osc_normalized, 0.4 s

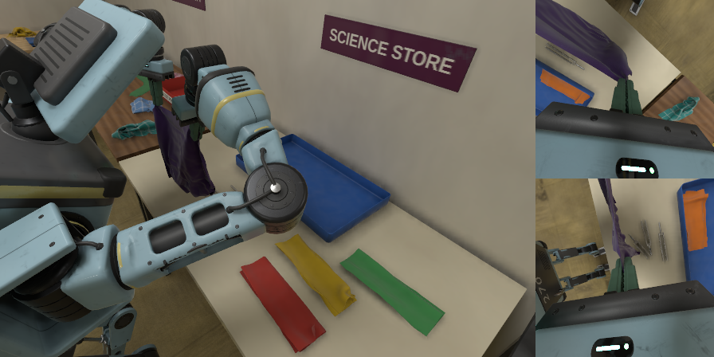R 427 -28 333, 2 39 -92, 100 -6 0, 2. L 442 221 333, -9 -4 -100, -35 94 -1, 2. Base. Camera 119 -638 714, 53 58 -62, 75 -66 2

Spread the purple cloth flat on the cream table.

[-0.063, -0.016, -0.014, -0.025, -0.001, 0.004, 1.00, -0.062, -0.016, -0.017, -0.025, 0.067, 0.383, 1.00, 0.000, 0.000, 0.000]
